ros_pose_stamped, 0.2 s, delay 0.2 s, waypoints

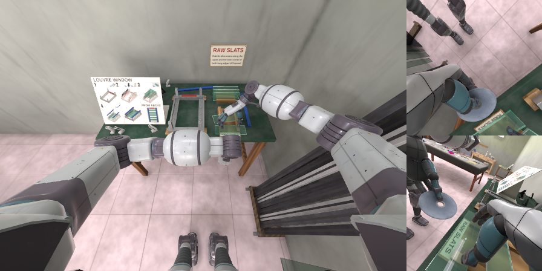R 684 -171 49, -20 0 -98, -11 99 2, 89, tips 25 1 153, 34 111 155, 11 110 153. L 506 -123 56, 82 -19 -54, 54 -4 84, 0, tips 22 -49 152, 33 -67 155, 10 -67 155. Base. Head 0 54. Camera 112 2 726, 58 0 -81, 0 -100 0
right_pose: {position: {x: 0.6845, y: -0.1715, z: 0.0489}, orientation: {x: 0.054, y: -0.993, z: -0.006, w: 0.101}}
right_gripper: {position: 0.0889}
right_thumb: {thumb_x: 0.0250, thumb_y: 0.0012, thumb_z: 0.1531}
right_index: {index_x: 0.0336, index_y: 0.1106, index_z: 0.1547}
right_middle: {middle_x: 0.0108, middle_y: 0.1105, middle_z: 0.1527}
left_pose: {position: {x: 0.5062, y: -0.1227, z: 0.0557}, orientation: {x: 0.664, y: 0.573, z: 0.282, w: 0.390}}
left_gripper: {position: 0.0000}
left_thumb: {thumb_x: 0.0223, thumb_y: -0.0489, thumb_z: 0.1525}
left_index: {index_x: 0.0329, index_y: -0.0670, index_z: 0.1546}
left_middle: {middle_x: 0.0098, middle_y: -0.0673, middle_z: 0.1547}
base: {forward: 0.0000, left: 0.0000, turn_left: 0.000}
head: {pan: 0.002, tilt: 0.951}

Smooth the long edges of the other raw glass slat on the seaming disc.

right_pose: {position: {x: 0.6808, y: -0.1751, z: 0.0231}, orientation: {x: 0.056, y: -0.992, z: -0.013, w: 0.109}}
right_gripper: {position: 0.0861}
right_thumb: {thumb_x: 0.0212, thumb_y: 0.0051, thumb_z: 0.1533}
right_index: {index_x: 0.0335, index_y: 0.1097, index_z: 0.1547}
right_middle: {middle_x: 0.0088, middle_y: 0.1110, middle_z: 0.1546}
left_pose: {position: {x: 0.5100, y: -0.1272, z: 0.0276}, orientation: {x: 0.593, y: 0.538, z: 0.412, w: 0.435}}
left_thumb: {thumb_x: 0.0242, thumb_y: -0.0756, thumb_z: 0.1406}
left_index: {index_x: 0.0300, index_y: -0.0511, index_z: 0.1473}
left_middle: {middle_x: 0.0073, middle_y: -0.0533, middle_z: 0.1467}
base: {forward: -0.0001, left: 0.0001, turn_left: 0.000}
